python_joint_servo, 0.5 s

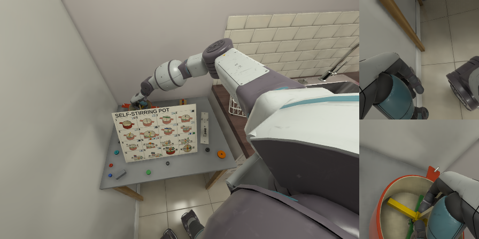R joints 91 36 -116 71 100 -25 -11, 804 -195 841, -3 -5 -100, 75 66 -5, 6, tips 25 38 134, 27 73 135, 9 56 78. L joints -37 18 -9 114 2 -55 19, 78 221 561, -45 -1 -89, -89 0 45, 30, tips 21 -33 153, 30 -83 154, 6 -83 155. Torso joints 559. Base. Head -36 51. Camera 103 -45 1533, 51 -37 -78, -59 -81 0
right.servo_j([1.589, 0.631, -2.029, 1.244, 1.753, -0.435, -0.199])
right.gripper.move(0.006)
right.move_thumb(0.025, 0.038, 0.134)
right.move_index(0.027, 0.073, 0.135)
right.move_middle(0.009, 0.056, 0.078)
left.servo_j([-0.652, 0.310, -0.162, 1.983, 0.041, -0.960, 0.331])
left.gripper.move(0.030)
left.move_thumb(0.021, -0.033, 0.153)
left.move_index(0.030, -0.083, 0.154)
left.move_middle(0.006, -0.083, 0.155)
torso.move(0.559)
base.move(0.000, 0.000, 0.000)
head.move(-0.628, 0.891)

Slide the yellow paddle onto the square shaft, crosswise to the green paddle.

right.servo_j([1.593, 0.633, -2.031, 1.249, 1.749, -0.435, -0.193])
right.gripper.move(0.012)
right.move_thumb(0.025, 0.034, 0.134)
right.move_index(0.027, 0.077, 0.135)
right.move_middle(0.009, 0.056, 0.079)
left.move_index(0.030, -0.084, 0.155)
